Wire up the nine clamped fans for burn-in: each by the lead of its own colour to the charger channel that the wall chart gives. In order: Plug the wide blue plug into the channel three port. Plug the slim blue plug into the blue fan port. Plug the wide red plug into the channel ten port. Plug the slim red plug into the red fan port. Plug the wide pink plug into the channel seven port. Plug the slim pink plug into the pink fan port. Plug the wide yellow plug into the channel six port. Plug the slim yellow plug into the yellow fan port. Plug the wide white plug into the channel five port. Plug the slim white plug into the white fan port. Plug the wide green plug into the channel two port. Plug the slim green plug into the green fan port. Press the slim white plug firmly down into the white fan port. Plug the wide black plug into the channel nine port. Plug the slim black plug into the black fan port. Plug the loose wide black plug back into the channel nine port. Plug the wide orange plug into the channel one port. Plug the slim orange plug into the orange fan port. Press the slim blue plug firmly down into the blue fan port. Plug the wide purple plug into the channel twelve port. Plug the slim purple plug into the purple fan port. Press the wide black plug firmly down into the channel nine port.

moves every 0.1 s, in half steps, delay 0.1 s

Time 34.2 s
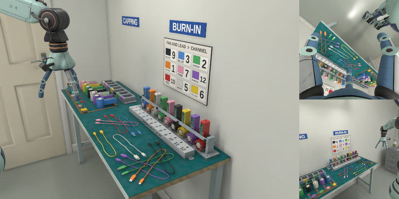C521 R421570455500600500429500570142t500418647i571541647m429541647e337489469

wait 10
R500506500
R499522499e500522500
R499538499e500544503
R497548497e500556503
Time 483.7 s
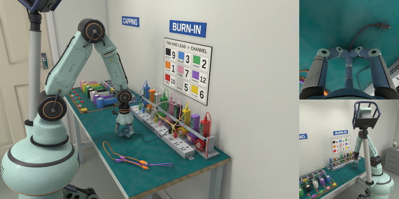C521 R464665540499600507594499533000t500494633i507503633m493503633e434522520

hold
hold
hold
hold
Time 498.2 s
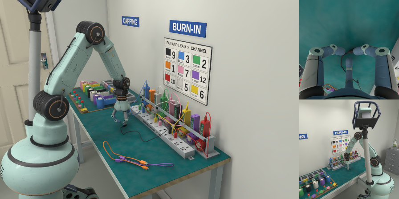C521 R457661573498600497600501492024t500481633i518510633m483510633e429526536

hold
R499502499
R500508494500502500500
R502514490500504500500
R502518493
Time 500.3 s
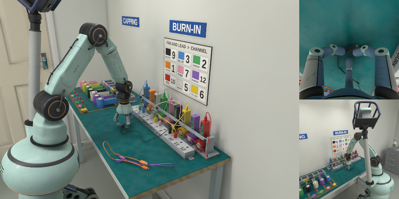C521 R460665569498600498599501490022t500481633i514511631m483510633e432528536

Ri501499500
Ri499498498
Ri499498498
R500500500
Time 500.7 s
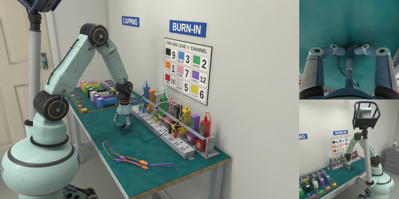C521 R460666569498600497599502490024t500481632i518512634m483510633e433529537

R497494500500504500500
R494488500500506500500
R493488501500504500500
R493490504
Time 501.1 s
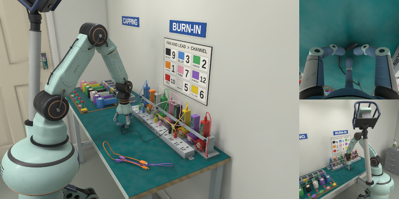C521 R460665569498600498599502488024t500481633i517510633m483510633e432528536

R494496503
R499504501
R500506500
R500506500
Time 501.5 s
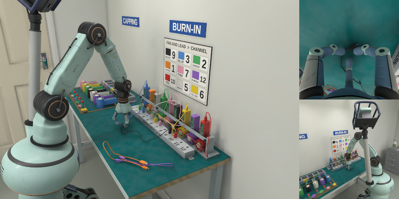C521 R458664569498600497599502487024t500481633i517510633m483510633e431527536

hold
hold
Ri500499500
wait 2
R500502500
hold
R497502503
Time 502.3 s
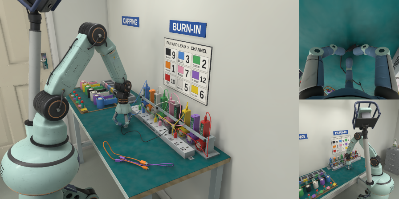C521 R458665569498600498599502487023t500481633i517510632m483510633e432528536

R496502504
R494502503
R493502504
R493504504i501500501
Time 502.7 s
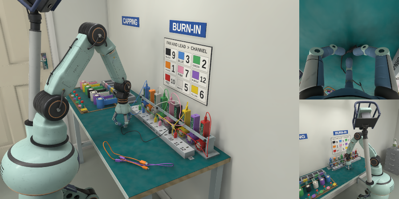C521 R458665570498600498599502487023t500481633i516510632m483510633e431528536

R494504505
R496504504
Ri502500502
Ri503500503
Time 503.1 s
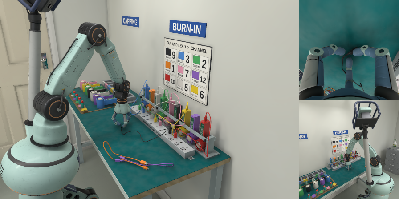C521 R457665571498600498599501487022t500481633i515510631m483510633e431528537

hold
Ri504500503
R497504500i504500503
R494504503i505500503
R493504504
R494504505i505500504
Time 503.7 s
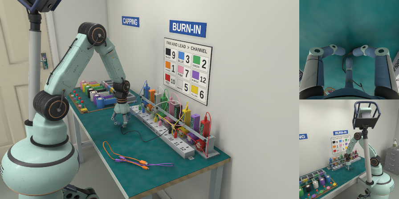C521 R456665571498600498599501487022t500481633i516510631m483510633e431528537

R494504505i505500504
R494506505
R494508503i505501504
R496508504i505503504
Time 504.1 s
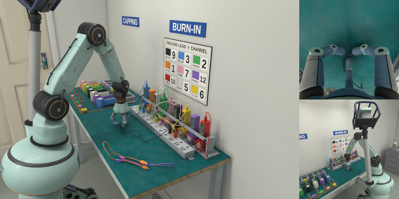C521 R455665572498600498599501487023t500481633i518508633m483510633e430528538

R496506504i499501499
R497504503i497500498
Ri497500498
hold
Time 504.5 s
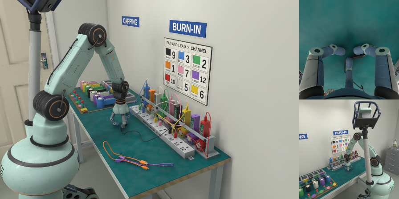C521 R454667573498600497599502487024t500481633i518510634m483510633e431529539

Ri499500499
hold
hold
R500494500
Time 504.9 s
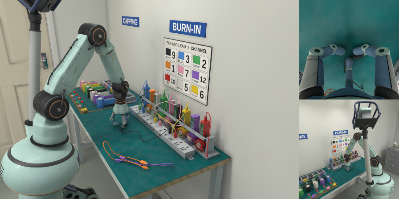C521 R454667573498600497599502487024t500481633i517510633m483510633e431529539

R500486500499502501500
R508476500491512508500
R518470502484522515500
R524474502479528519500
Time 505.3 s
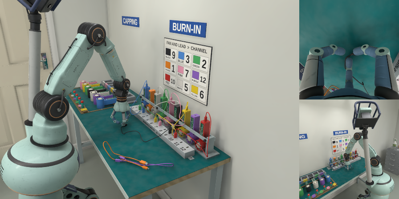C521 R455663573494600493598505480024t500481633i517510633m483510633e430528538

R521484502481526518500
R514492501487516512500
hold
R499500499
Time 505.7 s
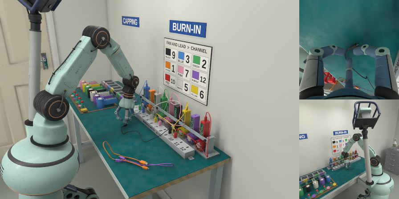C521 R459659573481597484593512465024t500481633i517510633m483510633e434532540

hold
R501502499500496500500
R503510489500478500500
R504516480500462500500
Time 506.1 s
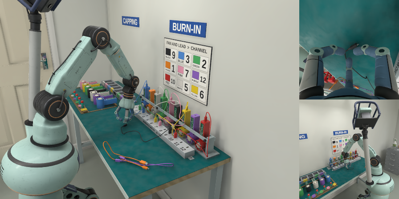C521 R458660573482597484593512466024t500481633i517510633m483510633e434532540

R501516486500470500500
R500514494
R500512500
R500510500
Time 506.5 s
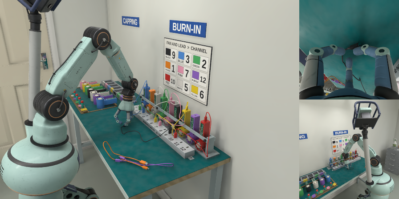C521 R459663570485597481598512485024t500481633i517510633m483510633e435533541

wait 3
R500502500
Ri501501502
hold
Ri502501502
hold
hold
Ri503502503
hold
hold
R499502501
R497502503i504502503
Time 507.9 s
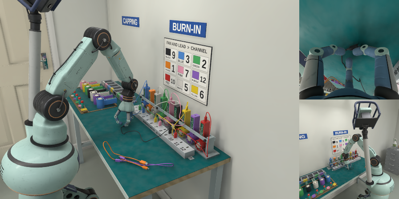C521 R459664570485597481598512485023t500481633i516509632m483510633e435534541

R496502504
R494502503
R493502504
R493502507i505501503
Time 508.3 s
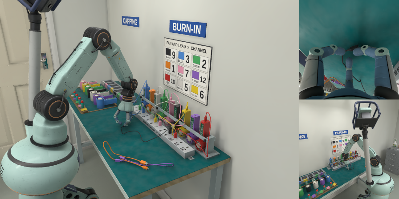C521 R458664570485597481598512485023t500481633i516510632m483510633e435534542

R493504507
R493504504
R494504503
Ri506500503
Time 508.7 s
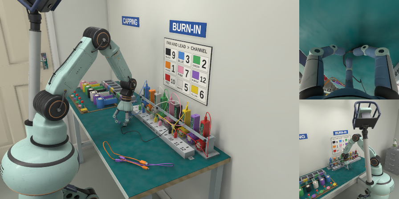C521 R457664571485597481598512485023t500481633i516511632m483510633e434533542

hold
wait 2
Ri506501503
R500500500
R500494500
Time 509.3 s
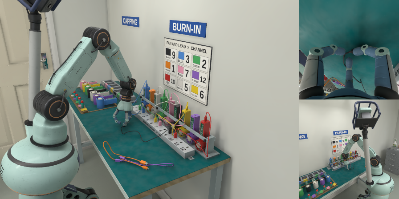C521 R457664572485597481598512485023t500481633i517510632m483510633e434533542

R504490502506500497500
R513488505515500489500
R518492508519500485500i497499499
R519498509522500483500i495499498
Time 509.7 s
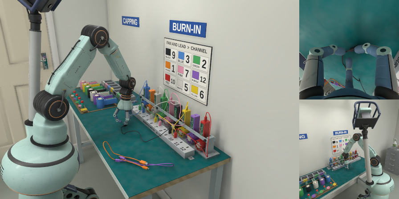C521 R459662573490599488599508485027t500481633i522511635m483510633e433531540

R515504508518500487500
hold
Ri499500499
hold
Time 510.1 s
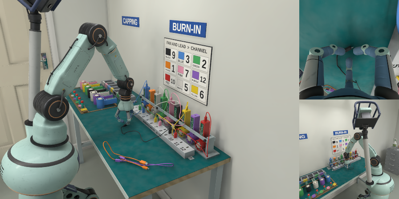C521 R461662574498600497599502486023t500481633i517510633m483510633e432528537

hold
R497506497512502516500
R496512496523504531500
R500514497519504523500
R501512501
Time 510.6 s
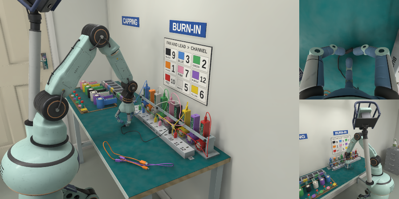C521 R460664574485599507598516485023t500481633i517510633m483510633e435529535

R499510501
R499510501
hold
R500504500
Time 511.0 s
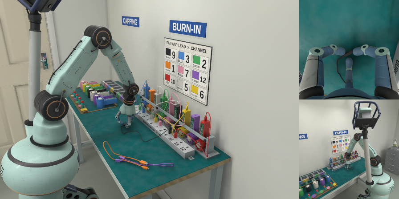C521 R460666574483598509597518485023t500481633i516510632m483510633e437531536

hold
hold
hold
Ri501501502
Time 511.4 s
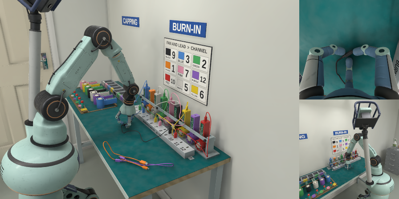C521 R460666574483598509597518485023t500481633i517510632m483510633e437531536

hold
R497502500
R496502501
R494504503
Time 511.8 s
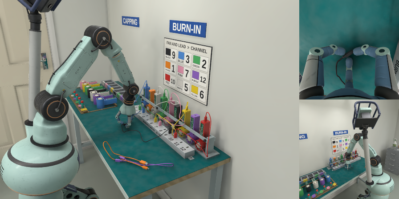C521 R460666574483598509597518485024t500481633i517510632m483510633e437531536

R494504503
Ri501499502
hold
R497504500
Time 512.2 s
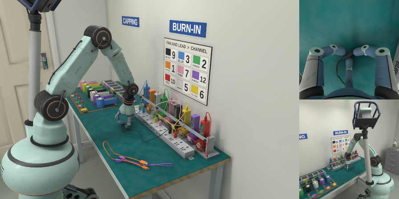C521 R460666575483598509597518485023t500481633i516511632m483510633e437531536

Ri502498503
hold
R496504501
R494506503
R493506504
Ri503499503
hold
